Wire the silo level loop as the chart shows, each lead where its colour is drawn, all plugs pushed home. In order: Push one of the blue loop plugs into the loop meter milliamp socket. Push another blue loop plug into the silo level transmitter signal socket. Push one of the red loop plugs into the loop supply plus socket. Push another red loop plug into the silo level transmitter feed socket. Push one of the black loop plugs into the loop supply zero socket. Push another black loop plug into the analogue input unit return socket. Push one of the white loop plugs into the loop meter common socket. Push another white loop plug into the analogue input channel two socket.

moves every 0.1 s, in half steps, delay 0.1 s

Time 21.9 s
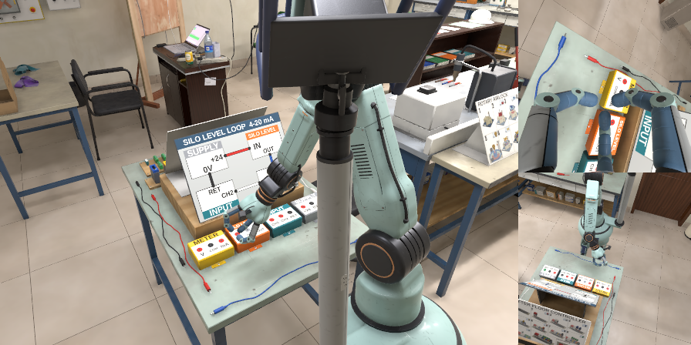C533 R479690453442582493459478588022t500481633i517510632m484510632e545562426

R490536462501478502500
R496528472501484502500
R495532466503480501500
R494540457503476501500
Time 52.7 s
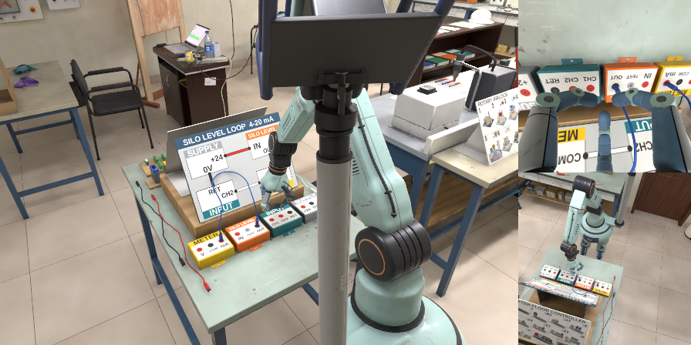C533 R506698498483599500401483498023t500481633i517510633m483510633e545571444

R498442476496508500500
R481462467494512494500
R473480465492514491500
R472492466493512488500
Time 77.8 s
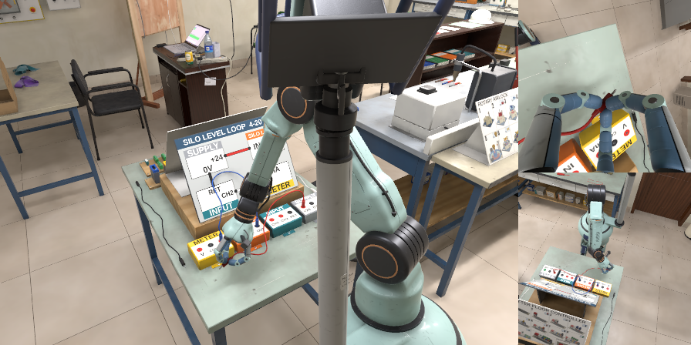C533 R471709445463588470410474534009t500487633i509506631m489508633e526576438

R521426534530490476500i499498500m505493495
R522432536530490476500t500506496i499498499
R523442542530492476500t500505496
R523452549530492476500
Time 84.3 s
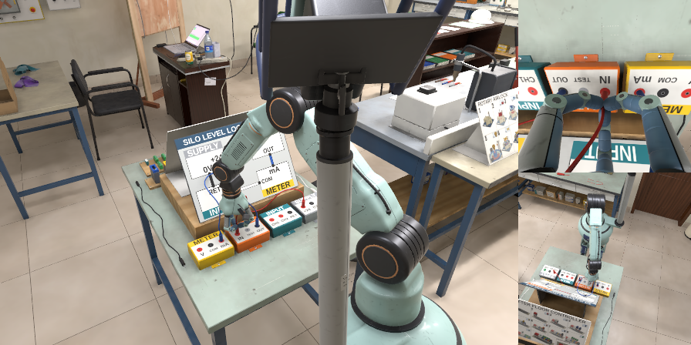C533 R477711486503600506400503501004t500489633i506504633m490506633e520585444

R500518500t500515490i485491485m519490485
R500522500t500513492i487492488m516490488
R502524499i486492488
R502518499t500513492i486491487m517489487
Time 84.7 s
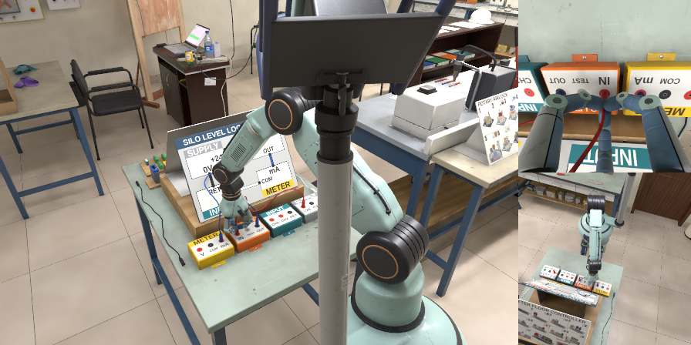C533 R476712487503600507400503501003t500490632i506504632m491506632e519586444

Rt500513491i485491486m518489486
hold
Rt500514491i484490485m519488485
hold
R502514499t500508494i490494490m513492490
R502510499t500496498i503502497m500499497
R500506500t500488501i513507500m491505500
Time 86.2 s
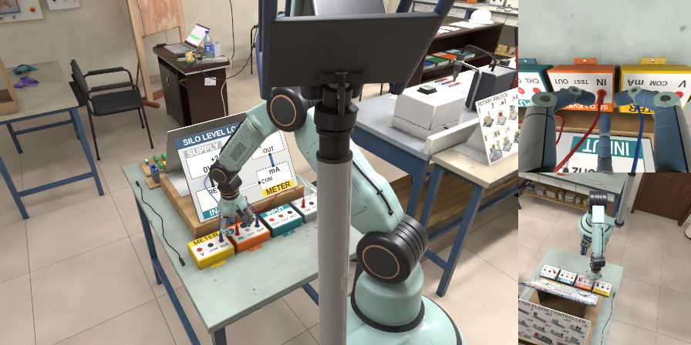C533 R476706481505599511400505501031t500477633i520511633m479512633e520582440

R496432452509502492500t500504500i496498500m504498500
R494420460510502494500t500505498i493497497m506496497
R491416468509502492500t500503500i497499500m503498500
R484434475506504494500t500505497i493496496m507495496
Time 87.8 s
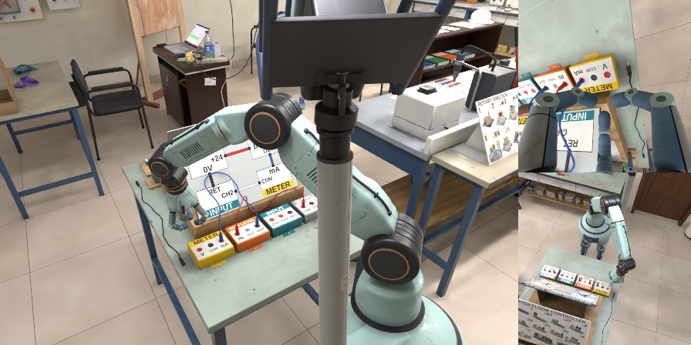C533 R444688465512599512404508527023t500480633i516509632m483509632e508586428

R455592505497524506500
R466590505497520506500
R478582506497516506500
R487560505498512505500
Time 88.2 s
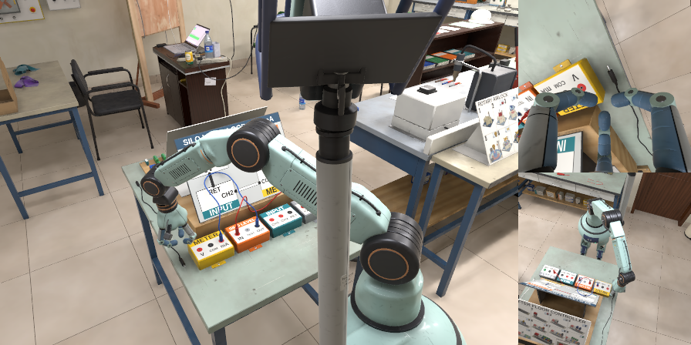C533 R432709466510599506410506544023t500480633i516509632m483509632e497602432

R492538502497508504500
R497516502499504503500
hold
hold
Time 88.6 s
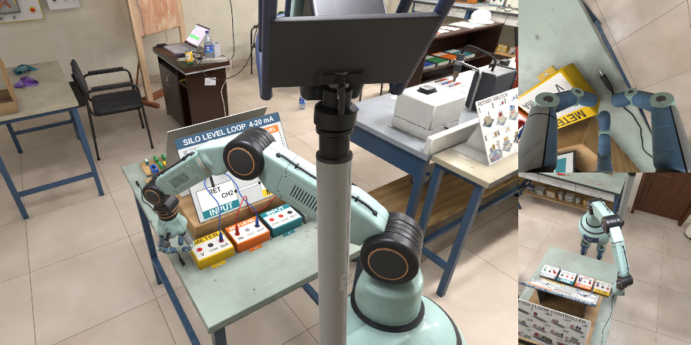C533 R431716467508600505413505549023t500480633i516509632m483509632e494609434

R502500499
hold
hold
hold
R500508496
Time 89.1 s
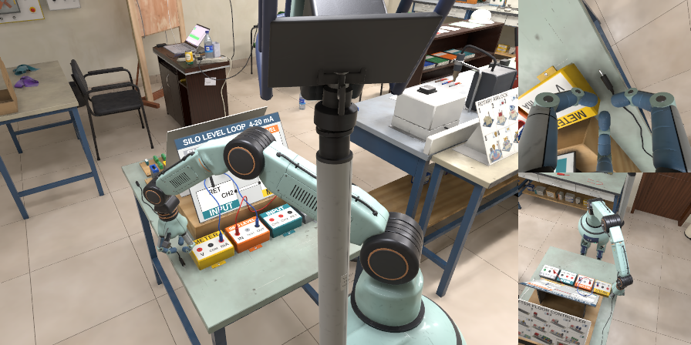C533 R431716467507600505413504549023t500480633i516509632m483509632e494608434

R500518491
R500530491
R501540493
R502544495
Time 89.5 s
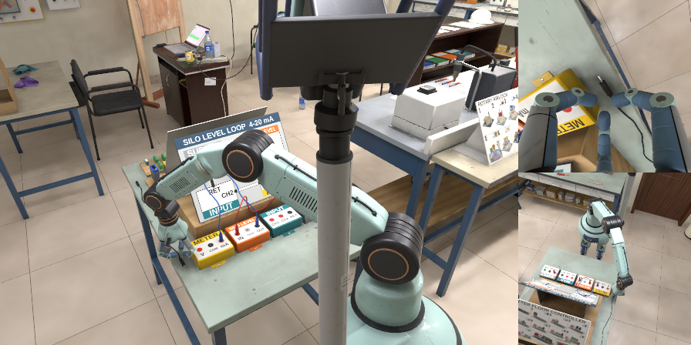C533 R431721465508600505413504549023t500480633i516509632m483509632e494610434

R501540497
R499536498
R500532500
R500524500
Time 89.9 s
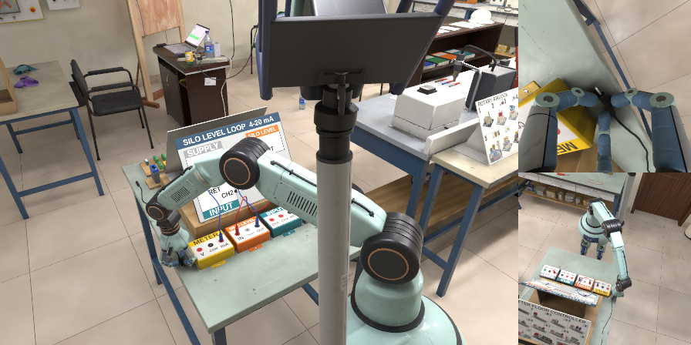C533 R431730464508600505413504549023t500480633i516509632m483509632e491615434

R500514500
Ri501502502
Rt500505501i498500503m504498501
hold
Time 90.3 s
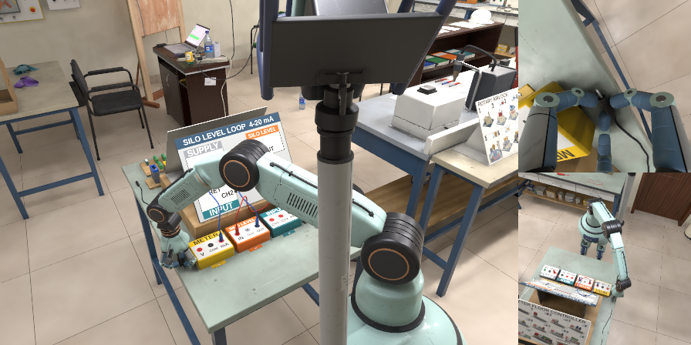C533 R431731464507600505413504549021t500481632i515508630m483509632e491617435

hold
R503512501t500499499i501501501m501500499
Rt500500498i498499499m503499497
Rt500502497i495498497m506498495
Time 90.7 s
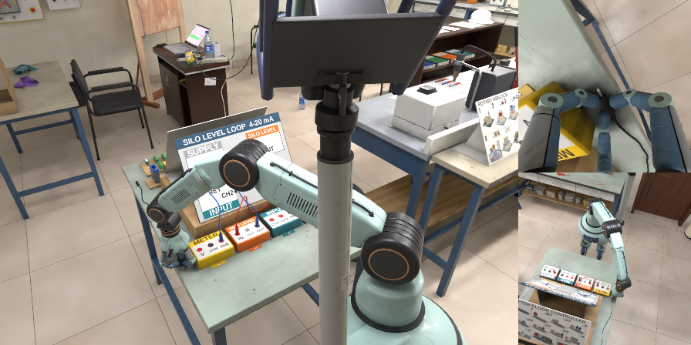C533 R431731464507600505413503549017t500484632i515508630m485508632e491617434

R503508501t500503498m506498497
R503502501t500503499i495498500
R503492501
R503482501t500503499
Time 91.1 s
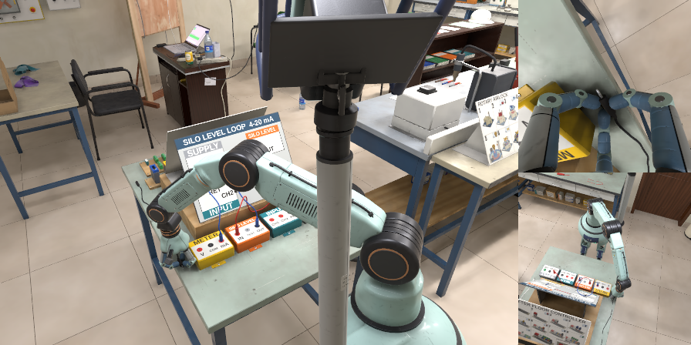C533 R431731464507600505413504549013t500485631i514508630m488506630e491617435

R500478500t500503499i494497497m504499498
R500480500t500503499i493496497m505499498
R500488500t500501500i496498498m503500499
Rt500501500
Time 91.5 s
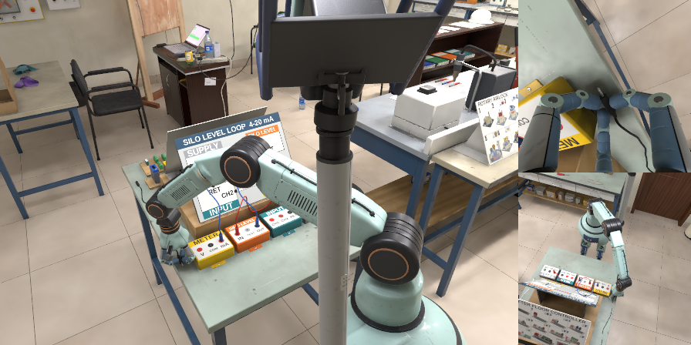C533 R431727465507600505413504549012t500487631i514508631m489505630e492614434

hold
hold
R504488495
R508474486499498498500
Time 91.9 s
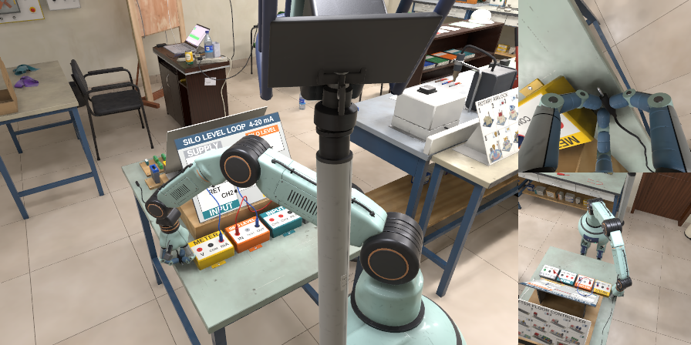C533 R431726464507600505413504549012t500487631i514508632m489505630e492614434

R523466467
R539468446498498501500i496497498
R553478431498496501500i495497498
R560494423499494498500t500502499
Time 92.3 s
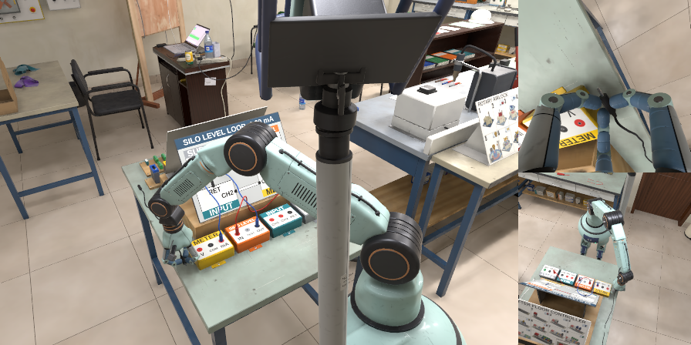C533 R437720456507600504412504547012t500487631i514508632m489505630e495604431

R558506424499494498500i494497497
R556514432500496500500t500503498i494496496m504499498
R553520438499496498500
R551526444499496498500i494496496m505499497
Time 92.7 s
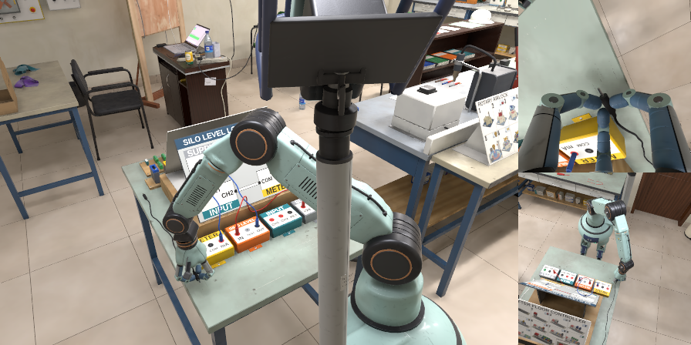C533 R450722440507600505410504544012t500487631i514508632m489504631e500593424

R544530452
R538532458500498500500m504501498
R525528475
R510524490499498498500t500502499i496497498m503501499
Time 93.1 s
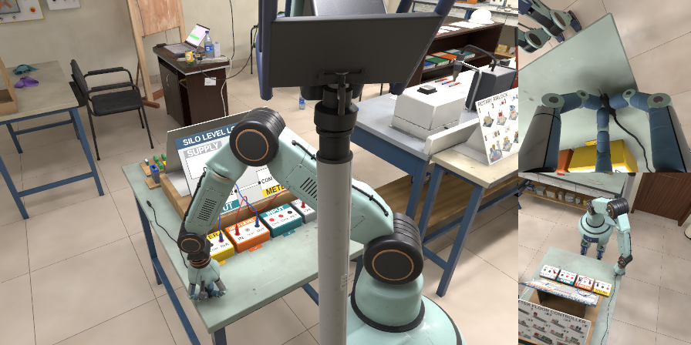C533 R459727430507600505409504542011t500487631i514508631m489504630e499591420

R503516498t500501499i498499499m501500499
R500506500t500499500i501500500m499501500
Rt500496500i503502500m497502500
Ri503502500m496502500
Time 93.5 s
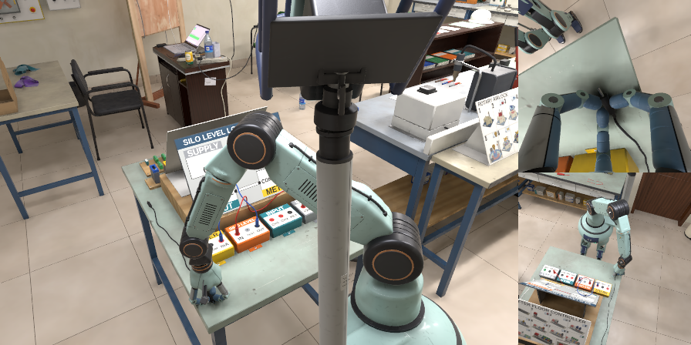C533 R460731429508600505409505541012t500487631i514509631m489504630e498593420

hold
hold
Ri502501501
hold
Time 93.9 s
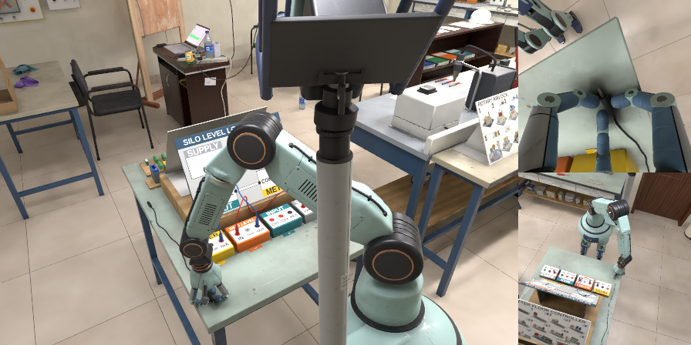C533 R460731429508600505409505541018t500483631i516510631m485505630e498593420

hold
Ri502501501
hold
R500498500
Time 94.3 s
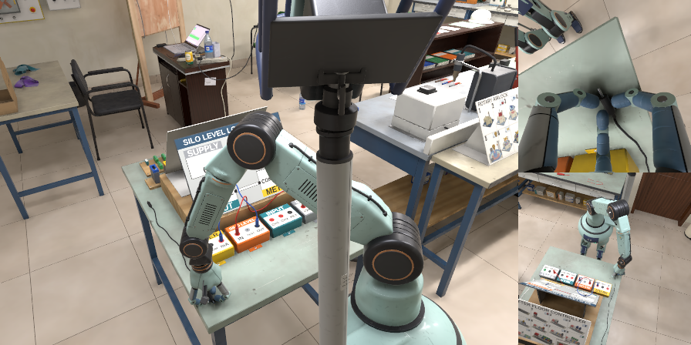C533 R460731429508600505409505541019t500483631i516510631m485505630e498593420

R500488500i502501502
R498478501497502499500t500499500i501500501m499501501
R497472504495506496500t500498501i499499501m499503502
R496474509491512491500
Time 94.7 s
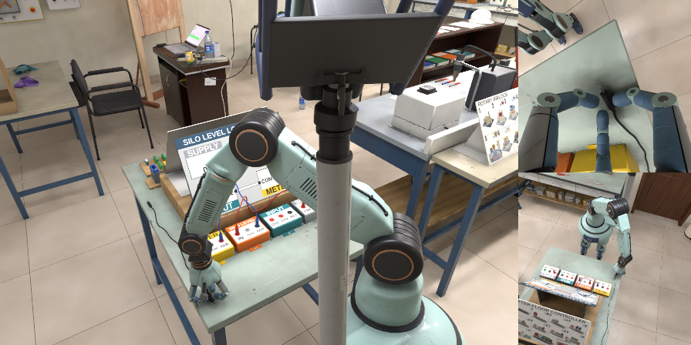C533 R460727429508600503409506542020t500483631i518511632m485506630e499591420

R493478513485518485500t500498501m499503501
R493482516483522482500t500499501m499502501
R493486516480524481500
R491490517480524481500
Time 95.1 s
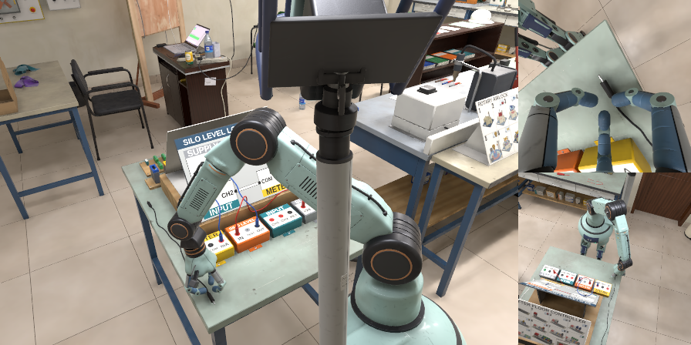C533 R459723431519598491418521553022t500481632i517510633m484509632e500592423

R491492517480524481500
R493490516479524479500
R493488516479524479500
R493490516480524481500
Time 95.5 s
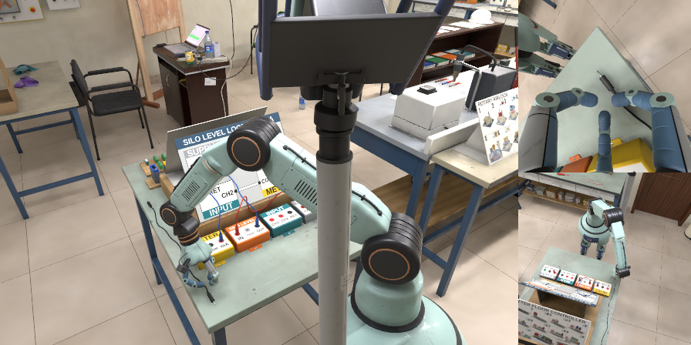C533 R457720434530591472433541562022t500481633i517510633m484509632e497600430

R493492516481522483500
R493494513484520484500
R496496509489514488500
R497498506493508495500
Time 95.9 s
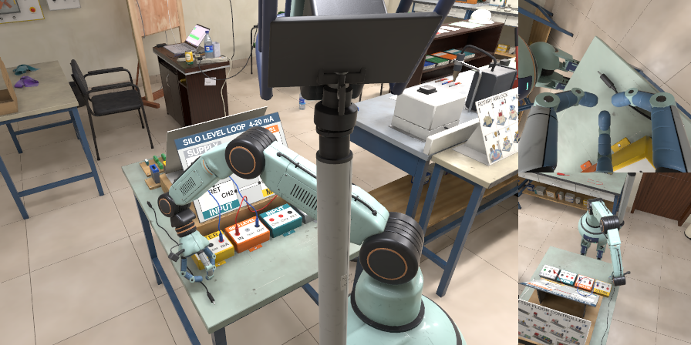C533 R456718437534583456448555565022t500481633i517510633m484509632e495610436

R499498503496504497500
hold
hold
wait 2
R502506492500502500500
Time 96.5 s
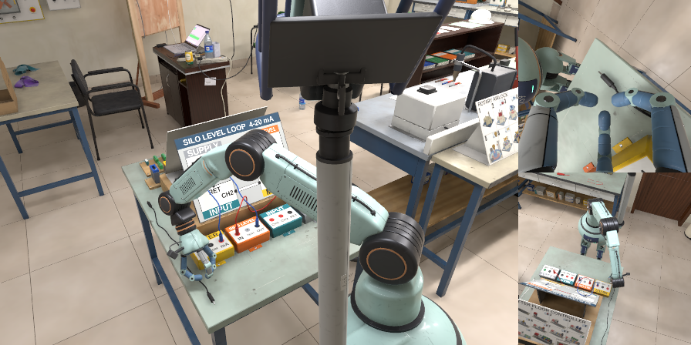C533 R456718437535581452452559565022t500481633i517510633m484509632e495612438

R505512484500506500500
R508520470500508500500
R512528461500512500500
R511532466501510502500
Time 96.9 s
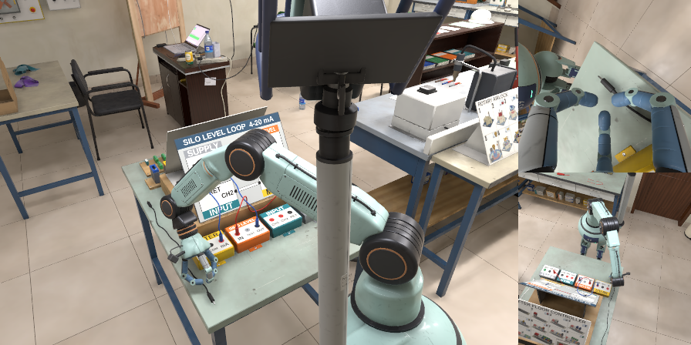C533 R457720434533581451455559567022t500481633i517510633m484509632e495611437

R509532475501508502500
R504530486
R501526497
R500518500
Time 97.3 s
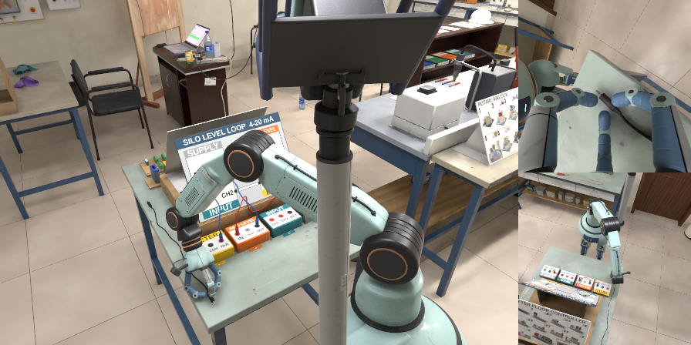C533 R459727428530581450458559569022t500481633i517510633m484509632e494612436

R500510500
Rt500505500i496499501m504499501
hold
Rt500505500
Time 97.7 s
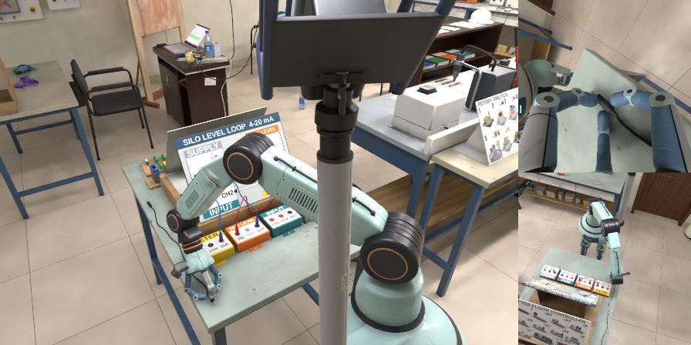C533 R458729428529581450458558570020t500481633i517507632m484507632e494613437

Rt500504500i495500500m505499500
Rt500504500i495500500m505499500
Rt500502500i495500500m505499500
Rt500499500i499501500m502501500
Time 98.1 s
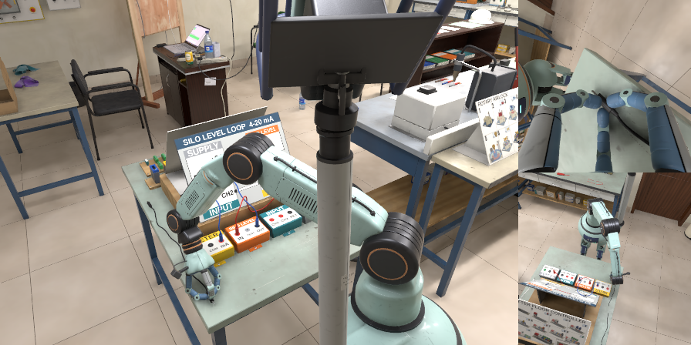C533 R459729428530581450458558570010t500487633i512505633m488505633e493614437

R502508499t500502499i496500498m504500497
Rt500503498i495499496m506499496
Rt500504498i494499496m506499496
R502502499
R502492499
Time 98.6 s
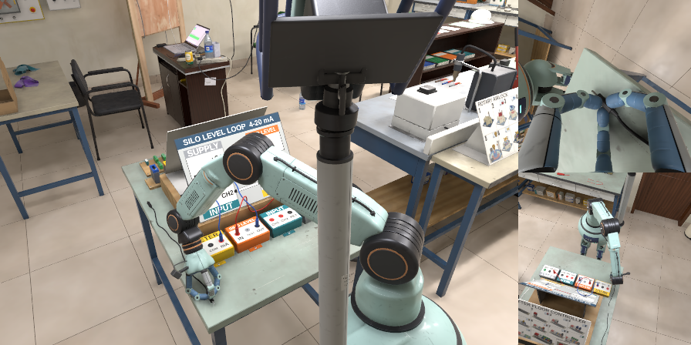C533 R459729428530581450458558570009t500488631i512504632m488504633e493614437

R502476499
R500454500t500501500i493499496m507498495
R500448500t500500501
R500460500
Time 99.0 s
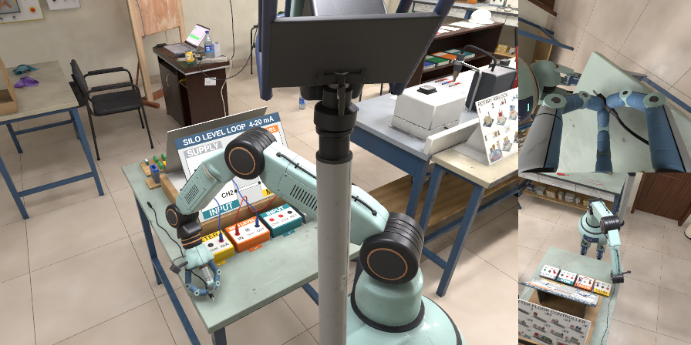C533 R459722428530581450458558570008t500490631i512505632m488505633e495610436

R500474500m507499496
hold
hold
hold
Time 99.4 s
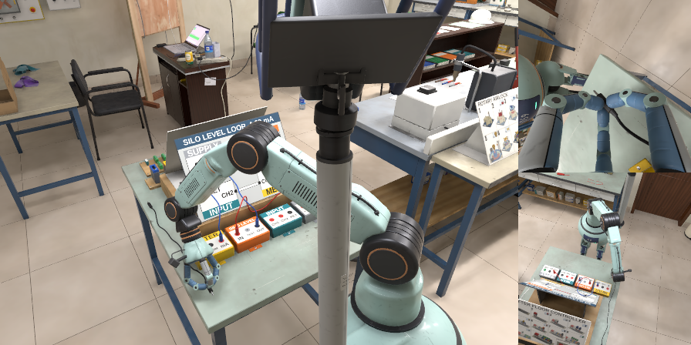C533 R459718428530581450458559570008t500490631i512505632m488505633e497605435

R499498498m507499495
R503488494500498500500
R509476488500496500500t500499501
R517454477500492500500m508499495
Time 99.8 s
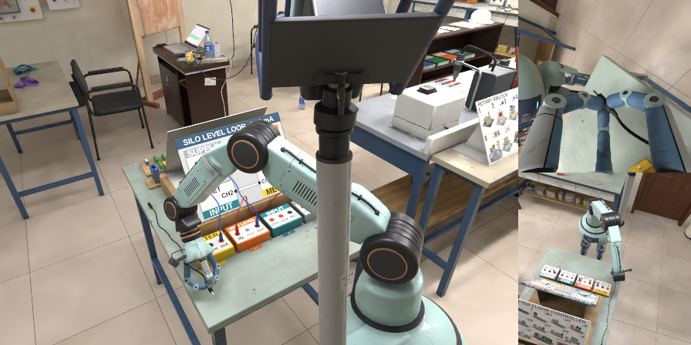C533 R459716427530581450458559569008t500490631i512505632m488505633e497605435

R523434467502488499500
R526420460503486501500
R530412456501484502500
R532408459500484500500i492500495
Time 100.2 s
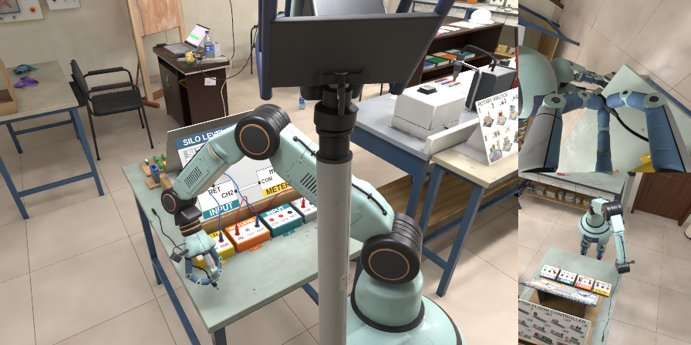C533 R464701420534582454451557566009t500489632i512505632m488505633e502592429

R531408465499488498500
R528404468499490498500
R527402474499490498500
R527404478499492498500
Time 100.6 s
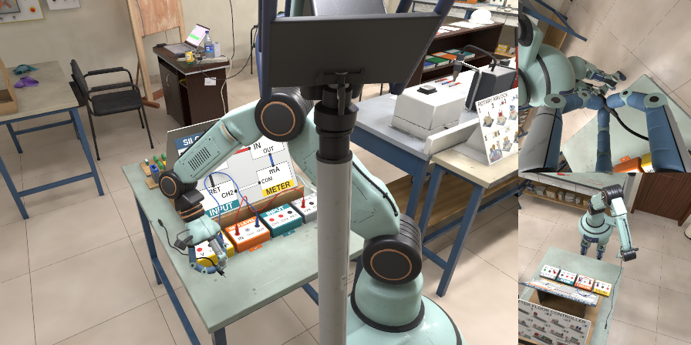C533 R470683413537582457445557562009t500489632i512505632m488505633e513577420

R527402483498494497500
R527402487498496497500
R526400490496496497500
R527400492496496497500
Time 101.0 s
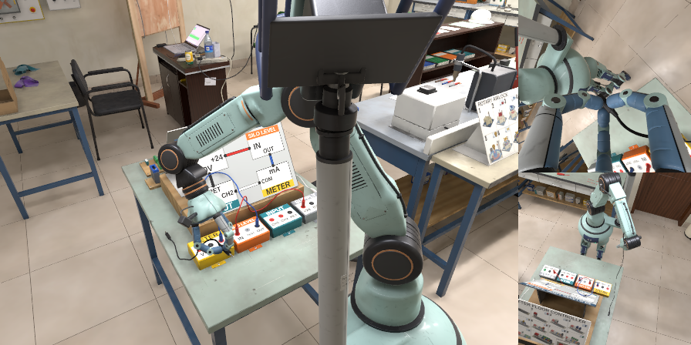C533 R477658408540582459443557559009t500489632i512505632m488505633e525567415

R528402493498496497500
R537406500498494497500
R549410509498492497500
R562424520499488498500
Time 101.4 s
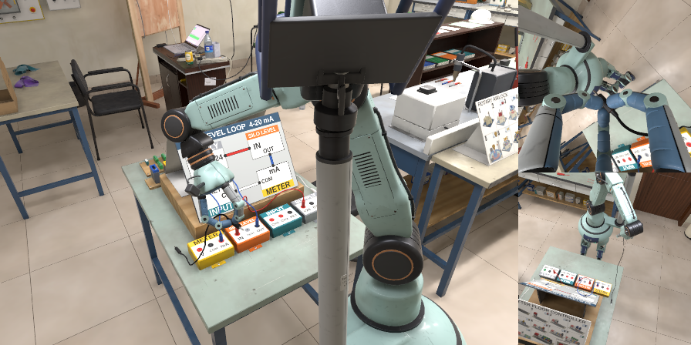C533 R485637408542581459441559556009t500489632i512505632m488505633e537560411

R572438531499484498500
R580454540500482500500
R584466547500482500500
R585476549500480500500
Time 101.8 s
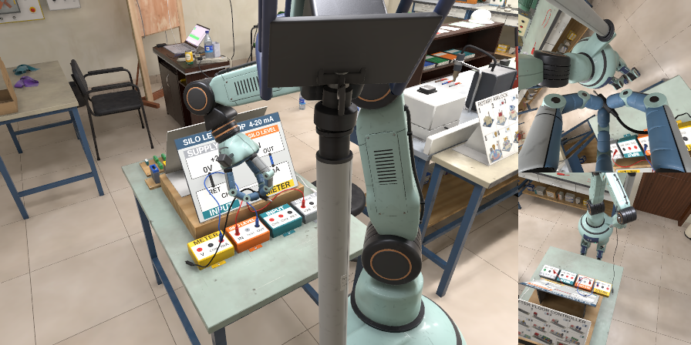C533 R500625414546581464435558549009t500489632i512505632m488505633e551556408

R589484553503478501500
R589494556504478503500
R587500557502476503500
R585508558503474505500
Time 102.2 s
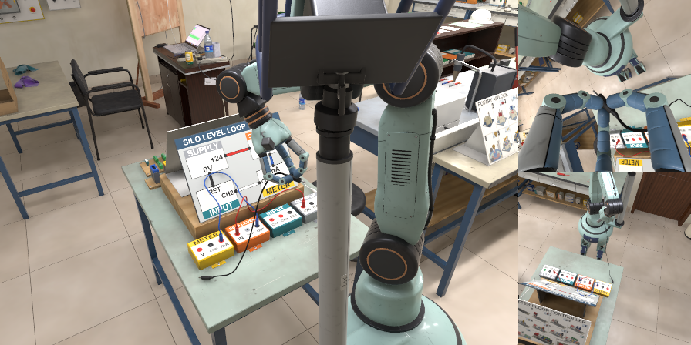C533 R519621426549583472428556540009t500489632i512505632m488505633e564553404

R582518560503472505500
R580526561504470507500
R575534564505472509500
R567542570505474513500m509499494
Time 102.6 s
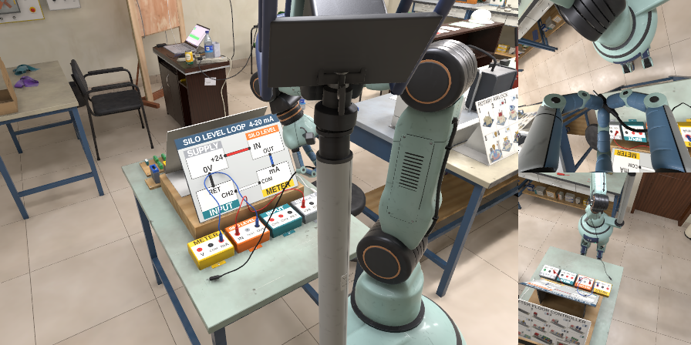C533 R537624439549586482418552525009t500489632i512505632m488505633e573553397

R554548575504476516500
R540556580503478521500
R531562584503482526500
R520564585504486528500
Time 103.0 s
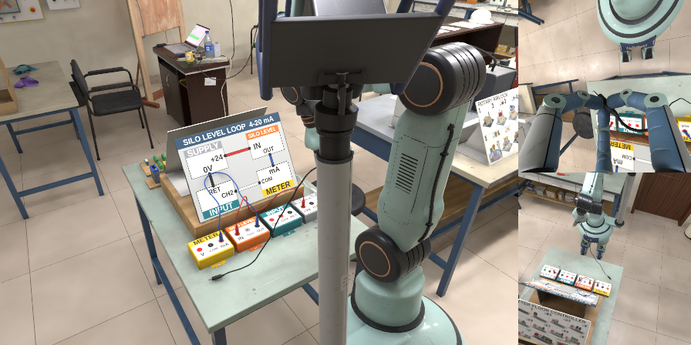C533 R549635455539591491409540511009t500489632i512505632m488505633e573553392

R513568584503488530500
R507570586501490531500
R503568588501492531500
R503570588502494533500
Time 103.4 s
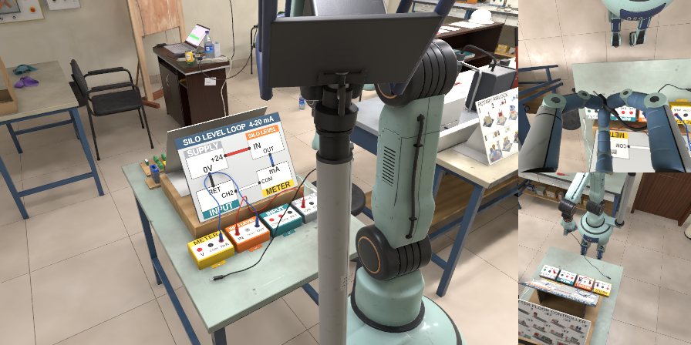C533 R552651476517598494401517503009t500489632i512505632m488506632e565553401

R503570588502494533500
R502570586502492533500
R503572588502492533500
R505572587503494530500
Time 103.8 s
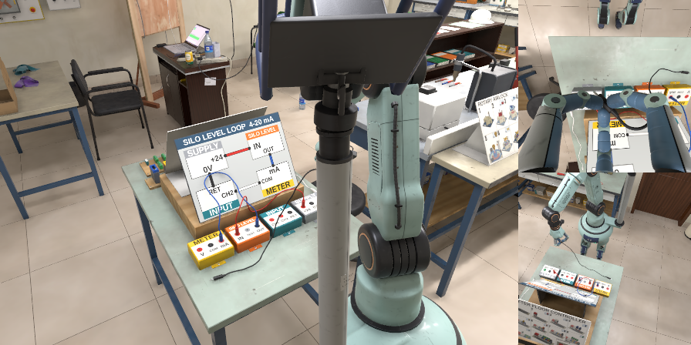C533 R552666494493600494400492497009t500489632i512505632m488506632e563557421

R503570583503494530500
R499572581501494531500
R496572575501494531500
R492574571501494531500
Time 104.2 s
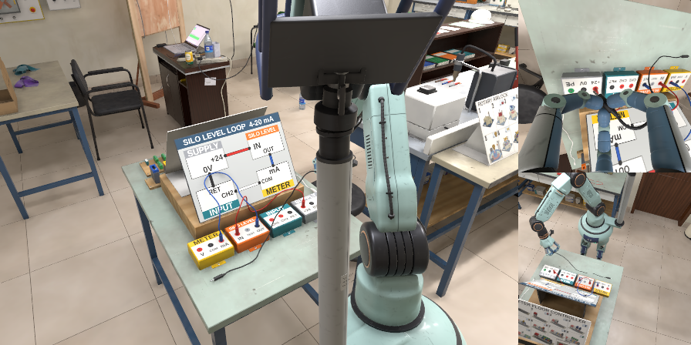C533 R552679510474596493404473493009t500489632i512505632m488506632e565567444

R488574564502496529500
R482574554501496527500
R480574546502496524500
R483570535502498520500
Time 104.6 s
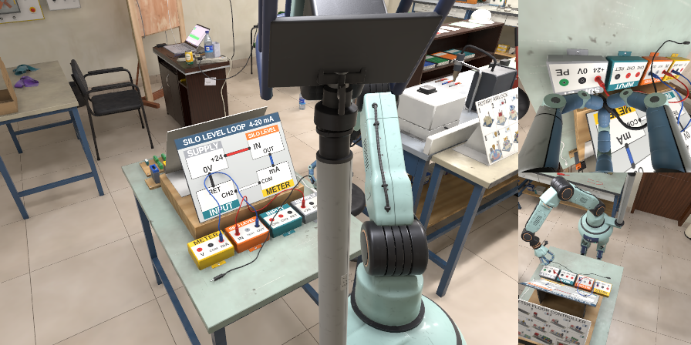C533 R547696525453587490413452489009t500489632i512505632m488506632e570583463

R489564525502498515500
R493550513
R497538504
R500518500
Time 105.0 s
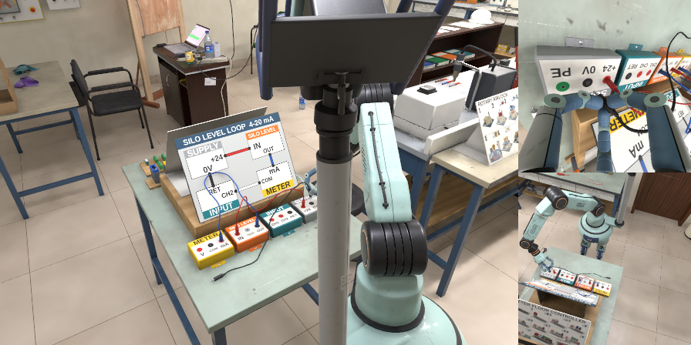C533 R545708529445583490418444487009t500489632i512505632m488506632e572595473

hold
R500502500
hold
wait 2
R503504501498502501500
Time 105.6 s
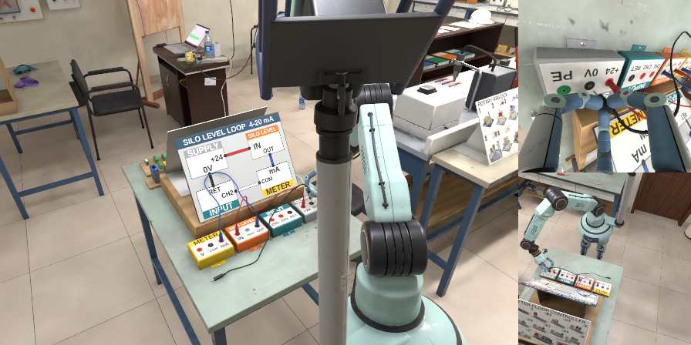C533 R545709529445583490418445487009t500489632i512505632m488506632e572596473

R504508500
R504510500496500500500
R504510500
R503508501
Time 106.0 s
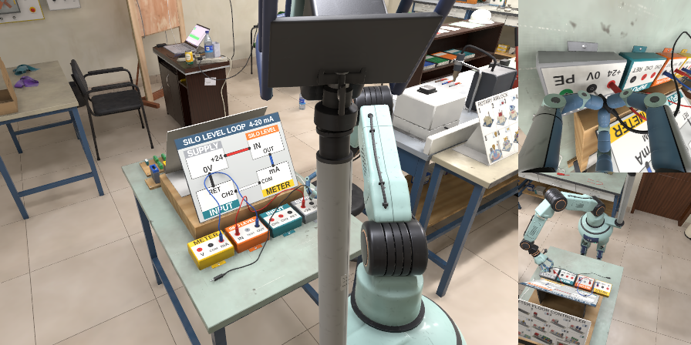C533 R546711529445583489418444489009t500489632i512505632m488506632e572598474

R500506500
R498506501
R497508502
R498508501
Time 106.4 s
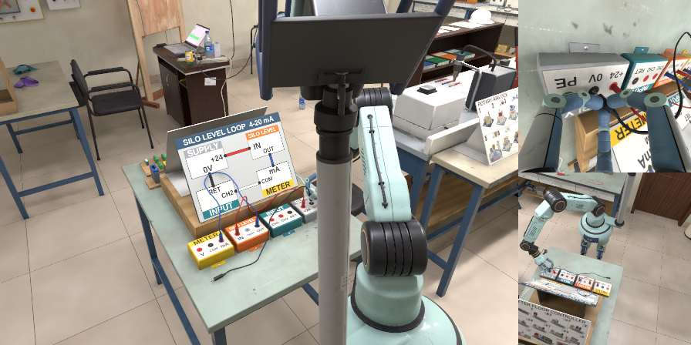C533 R546712529445583489418444489009t500489632i512505632m488506632e572599475

R500506500499500498500
Rm508498495
hold
hold
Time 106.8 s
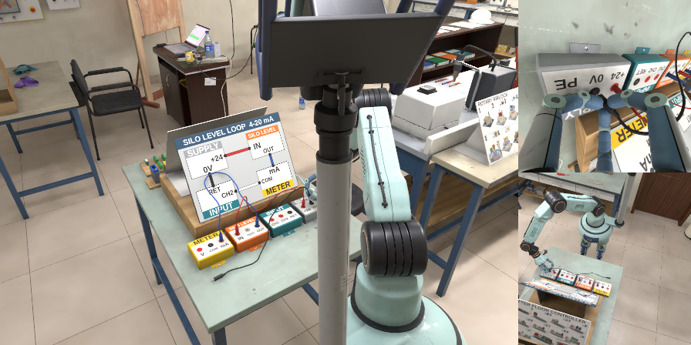C533 R545713529446583488418444489009t500489632i512506632m489506632e572600476

R503504501501500497500t500501499i489497493m510496493
R505506502502500492500t500502499i488497492
R507508501503500489500t500504497i491496495m508495495
R507508501502500487500
